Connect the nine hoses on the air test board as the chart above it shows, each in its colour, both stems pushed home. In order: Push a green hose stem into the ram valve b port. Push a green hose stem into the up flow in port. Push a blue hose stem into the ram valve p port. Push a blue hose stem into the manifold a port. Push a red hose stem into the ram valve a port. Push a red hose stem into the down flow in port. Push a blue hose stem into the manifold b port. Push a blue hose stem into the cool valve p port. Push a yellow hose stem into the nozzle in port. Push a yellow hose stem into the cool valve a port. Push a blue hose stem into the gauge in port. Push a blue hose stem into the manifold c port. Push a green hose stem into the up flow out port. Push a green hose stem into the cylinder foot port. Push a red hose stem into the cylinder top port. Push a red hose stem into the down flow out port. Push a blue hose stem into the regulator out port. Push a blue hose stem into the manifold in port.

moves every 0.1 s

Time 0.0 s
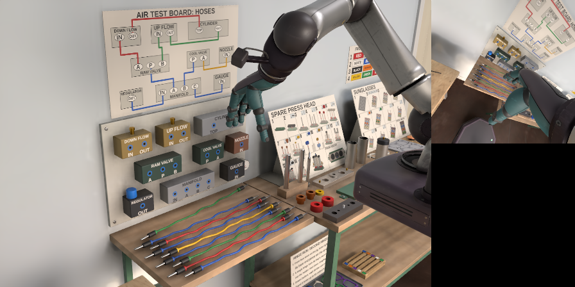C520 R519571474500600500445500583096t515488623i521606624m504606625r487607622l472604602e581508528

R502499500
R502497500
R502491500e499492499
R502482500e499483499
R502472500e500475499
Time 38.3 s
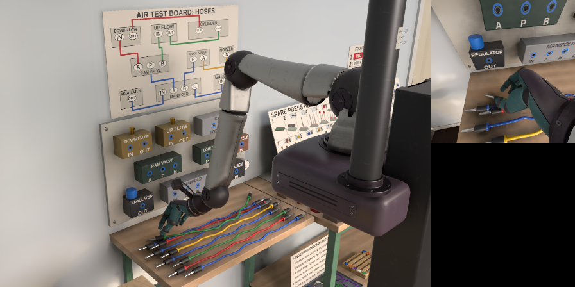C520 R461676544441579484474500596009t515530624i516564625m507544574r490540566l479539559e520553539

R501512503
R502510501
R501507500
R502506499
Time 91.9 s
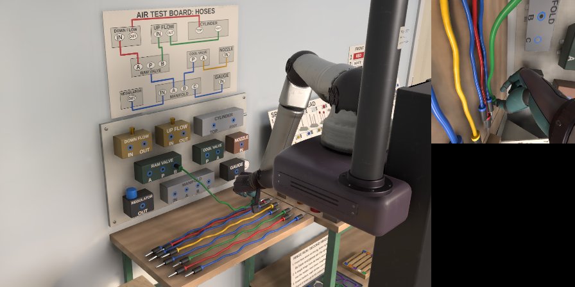C520 R531679607529570565409500541011t515527625i515563625m506544574r490540566l478539560e563555557

R496509500
R499510499t512508498
R500510499499500501500t512510497
R501509499t513511497
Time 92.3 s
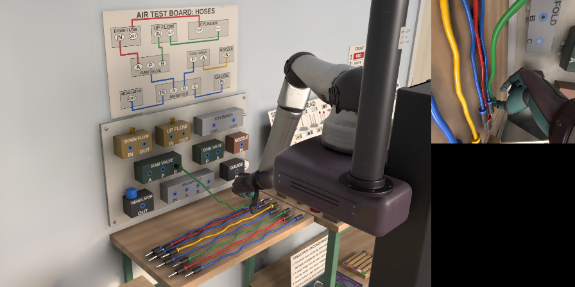C520 R530679606530570565409501541013t513525625i515563625m506544574r490540566l478539560e562556557

Rt514512497
Rt515513497
Rt515513497
Rt516514497
Rt516514497
R499506499t517515496
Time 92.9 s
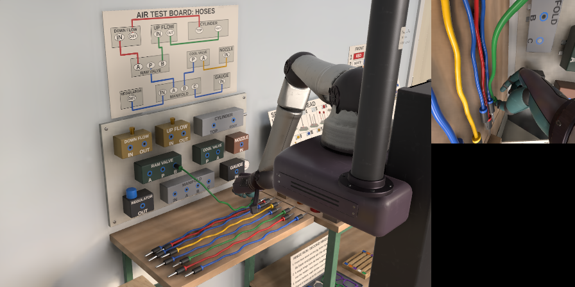C520 R530680606530570565409501541012t513527625i515563625m506544574r490540566l478539560e561556557

R499503500t517515496e508505501
R498501500t517516496e507503501
R495500501
R492501501
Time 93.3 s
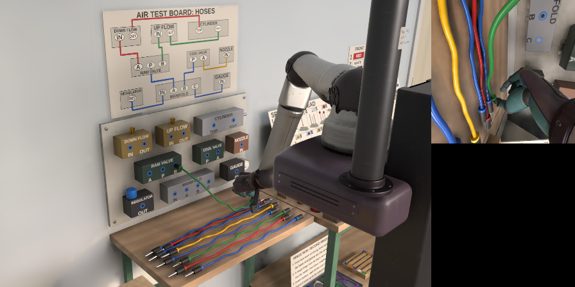C520 R530679607530570565409501541007t517531624i515563625m506544574r490540566l478539560e563555557

R491505501
R493508501
R496510499t510508497
R498511498t510507498
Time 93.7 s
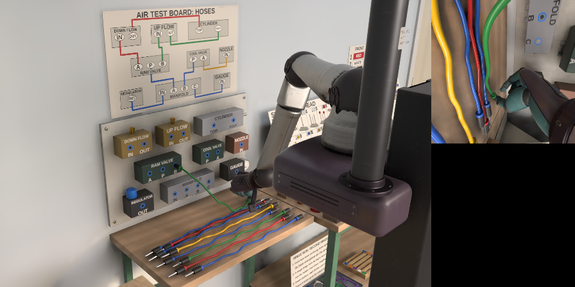C520 R528679607529570565409501541005t518534624i515563625m506544574r490540566l478539560e562555557

Rt510507498
Rt511506498
hold
R500508500t512505499
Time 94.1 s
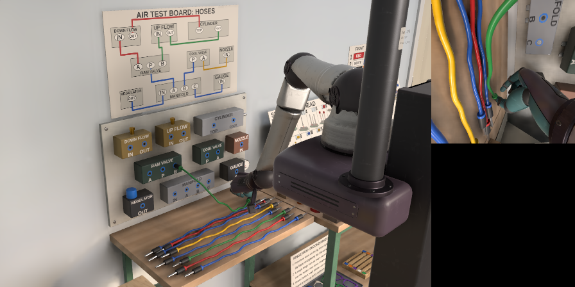C520 R528680607529570565409501541005t515533623i515563625m506544574r490540566l478539560e561556557

Rt513504499
hold
Rt513503500
hold
Rt513502500
hold
Rt513501500
R501506500
R501502500t513501500
R501496500t513500500
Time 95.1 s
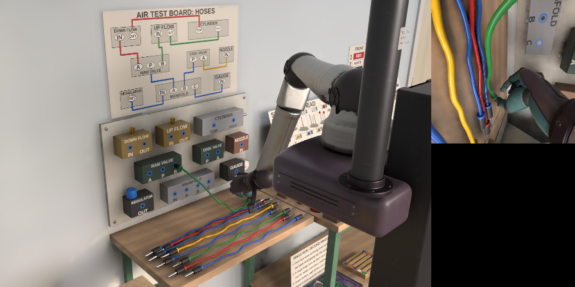C520 R528679607529570565409500541006t515532624i515563625m506544574r490540566l478539560e562556557

R501489499
R501483499t511500500
R500479498t507500500
R501479498t503499500
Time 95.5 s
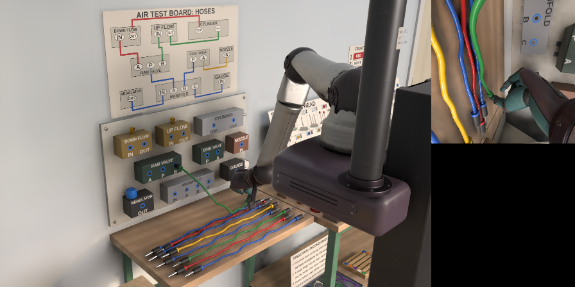C520 R528676607529571564409500540007t527532624i515563625m506544574r490540566l478539560e562552557

R501482499t492498501
Rt489498500
Rt490499500
Rt494500500
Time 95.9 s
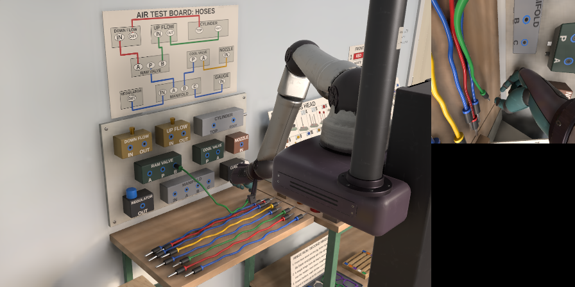C520 R528671607529571564409500541008t517530624i515563625m506544574r490540566l478539560e562547557

hold
R500499499t499500500
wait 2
R501503497500499500500
R502508495500497500500
R503514492500495500500e507515503
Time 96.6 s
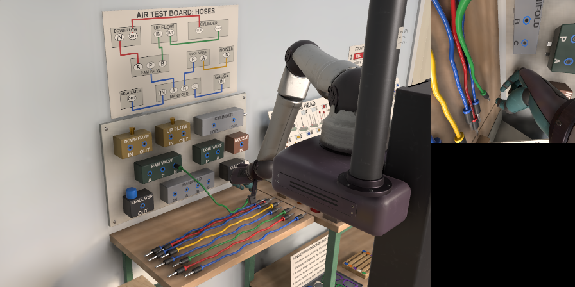C520 R528672607528571565408500540008t515530624i515563625m506544574r490540566l478539560e562548557

R504518491500494500500e509519502
R504520491500494500500
R504520492500495500500
R502518494
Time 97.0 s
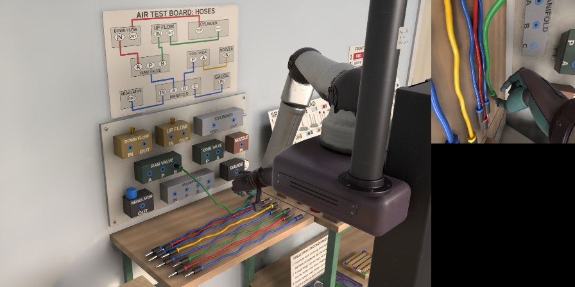C520 R529678605524571566406500534008t515530624i515563625m506544574r490540566l478539560e565553557

R502514496
R501509498
hold
hold
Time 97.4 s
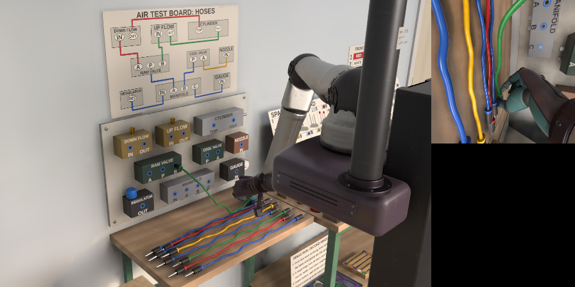C520 R529681604523571567406500533008t515530624i515563625m506544574r490540566l478539560e565557557

hold
hold
Rt500505500i500496500
hold
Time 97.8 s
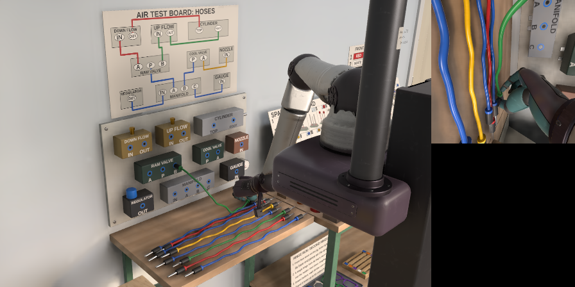C520 R529682604523571566406500533007t515531624i515562625m506544574r490540566l478539560e565557557

Rt500505500i500496500
Rt500501500i500499500
Rt501508497i501492497m500500499r500500499l501500499
Rt502514495i503486495m500500497r500500497l501500497
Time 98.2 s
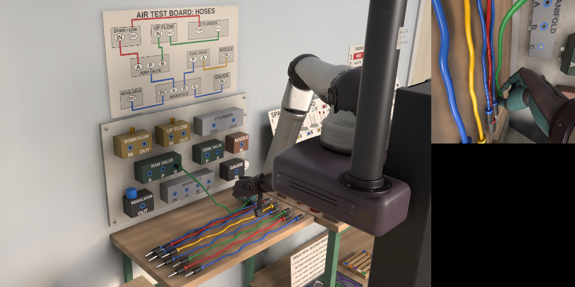C520 R529682604523571566406500533003t515534625i516560625m506544574r490540566l478539560e565557557

Rt502518493i503482493
Ri503484494m500500497r500500497l501500497
Ri503483494m500500497r500500497l501500497
Rm500500497
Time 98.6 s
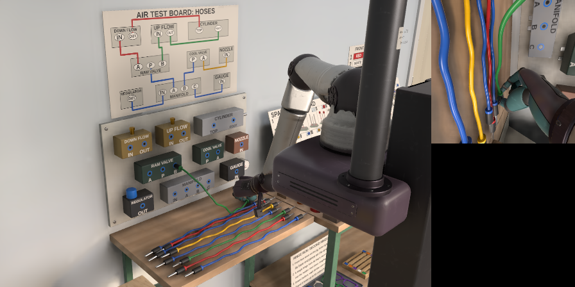C520 R529682604523571566406500533001t515535624i517559625m507544570r490540562l479539556e565557557

Rm500500497r500500497l500500498
Ri501483493m500500497r500500497l500500498
hold
Rt502511497i501488496m500500497r500501497l500501498
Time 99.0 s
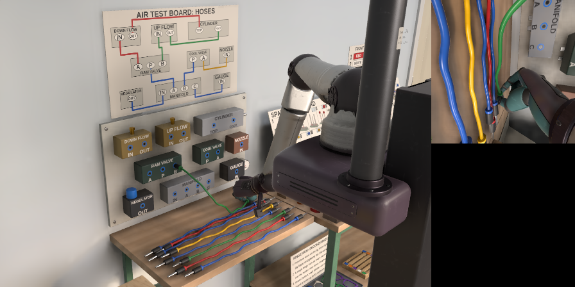C520 R529682604523571566406500533002t515535624i516559625m507544567r490540559l479539553e565557557

R501496499m500500497l500501498
R501491498t502507498i501493498
R500483496500499500500m500501498r499501499l500501499
R496475492500496500500
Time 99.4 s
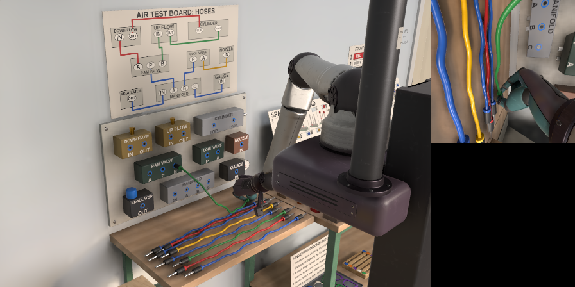C520 R529680604523571566406500533003t515534624i516560625m507544564r490541557l479541551e565555557

R489466485500491500500r499502499e505468500
R481458478500486500500e503459498
R474452470500481501500e502453496
R468448465500478501500t501508498i501492497e501450494
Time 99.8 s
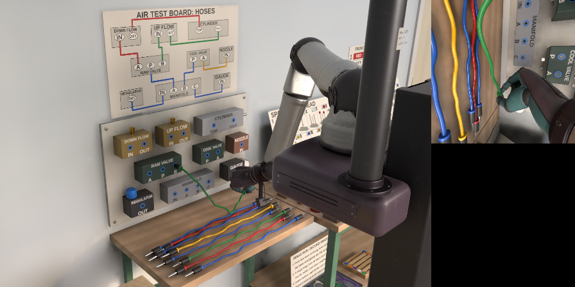C520 R525669598515571569402500521003t515534624i516560625m507545563r490543556l478541551e566544557

R465447462499476500500t502510497i502490496e500448491
R464446461499475500500t502512496i502488496e502449489
R464446461499474500500t502514495i502487495e504450487
R464446461499474500500t502516495i502486495
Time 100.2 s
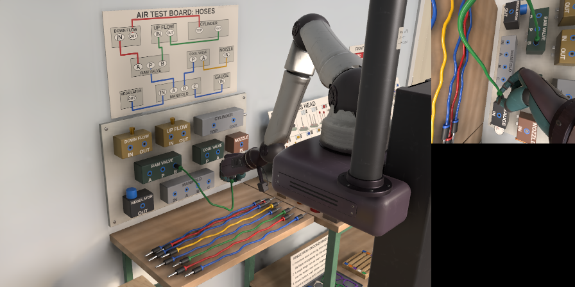C520 R513652587497571570400500496003t515535624i516559625m507545563r490543556l478541551e566528554

R463446461499474500500t502517494i503483494
R464446462499474500500
R463446462499474500500
R464446462499474500500
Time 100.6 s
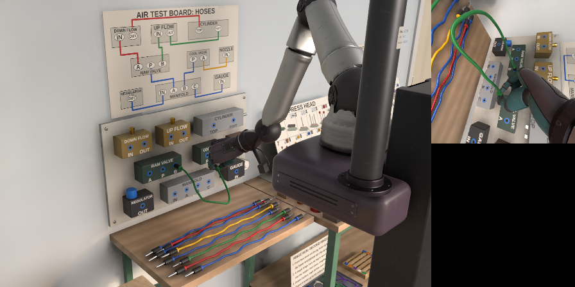C520 R501636575478572566405500469002t515535624i516559625m507545563r490543556l478541551e567513548

R463446462499474500500e517464480
R463446463499475500500e519469481
R464448466499477499500
R466453472500480499500
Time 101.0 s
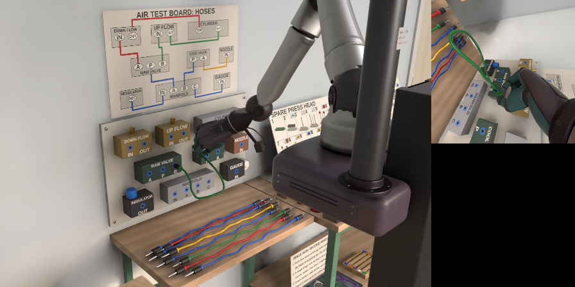C520 R489620563462573557417500445002t515535624i516559625m507545563r490543556l478541551e572503542

R470464483500485500500
R474475493500490500500
R481486501
R487492504t504514496i502486495
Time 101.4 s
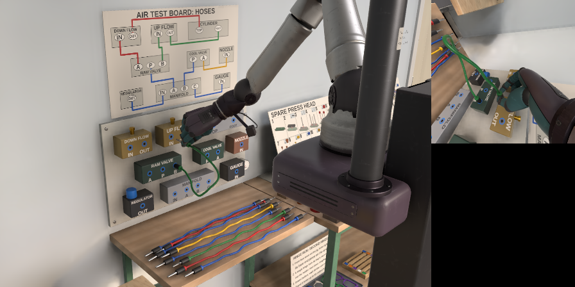C520 R480610559455573552425500434002t514535624i516559625m507545563r490543556l478541551e572498539

R494496504t504512496i502488495l500501500
R498498502t504511497i501490496
Rt503507498i500493498
hold
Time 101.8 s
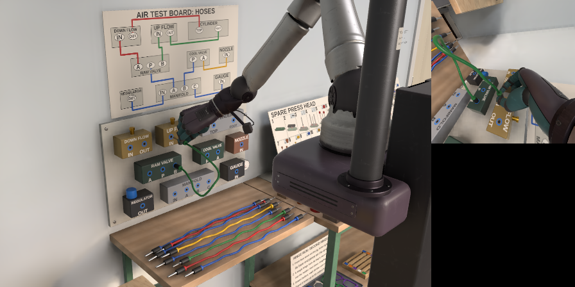C520 R478610560455573551425500434003t516535624i516559625m507545563r490543556l478542551e571498539

Ri501493498
Rt501507498
hold
Rt499504499i501497499
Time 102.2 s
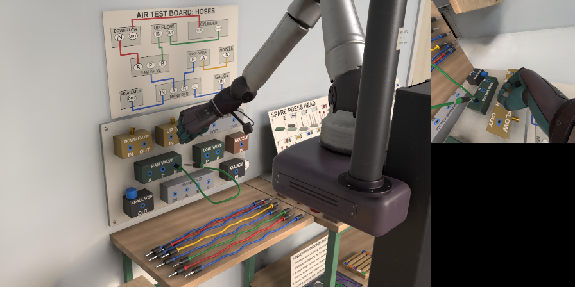C520 R478610560455573551425500434000t517540623i517554623m507545563r490543556l478542551e571498539

Rt499504499i501496499
Rt498495502i499506502m500499502r500499502l501499502
Rt498499502i499502502m499498511r501497510l501497509
Ri499501502
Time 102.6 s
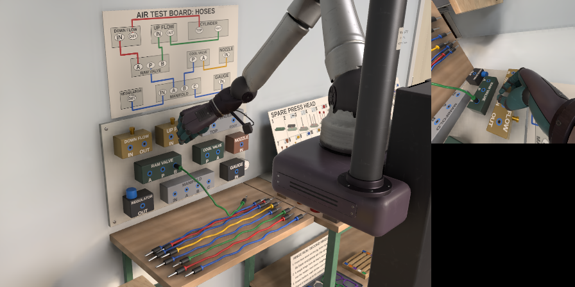C520 R478610560455573551425500434000t515538624i516557625m507544566r490541559l478541554e571498539

Rt500504501i500497501r500499507
Rt500504500i501495500m500501503
Rt501506498i501494498m500501501
Rt501513495i502486495m500500498r500500498l500500498
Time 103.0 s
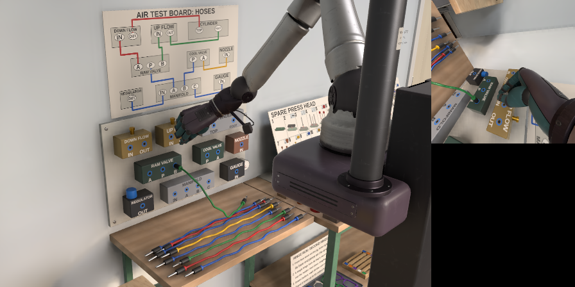C520 R478610560455573551425500434000t515541625i516554626m506543574r490540566l479539560e571498539

Rt502518493i503482492m500500497r500500497l501500497
Rt501508497i502492497m500500497r500500497
Rt501504499i501496499m501500497r500500497l501501497
Rt500503499m501500497l500500498
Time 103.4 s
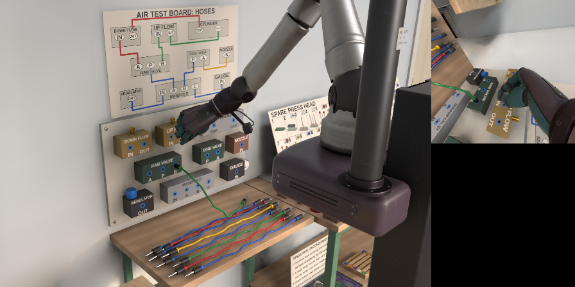C520 R478610560455573551425500434000t515543624i518553626m506544571r490540563l479540557e571498539

R503503501500501500500t500501499i500498499m500500498
R506507504500504500500t500495500i499503500m500500502r500500502l500500501
R512516509500509500500t500489500i498510500m500500505r500501503l500500503
R519526515500514501500t500488500i498511500m500500505r500501503l500500504
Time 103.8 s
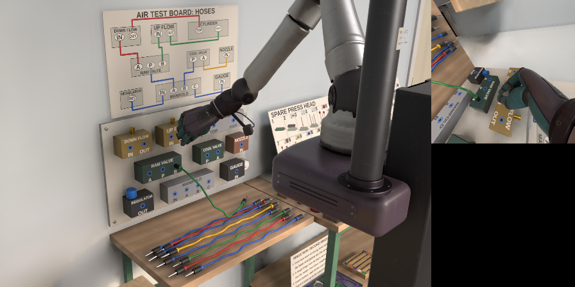C520 R479611562456573553423500436000t515538624i516556626m507544571r490540563l479540557e571500540

R526537520500519501500r500500502l500499502
R532544525501522501500t500496500r500500502l500500501
R535547527501524500500t500499500
R536548529502525499500r500500501
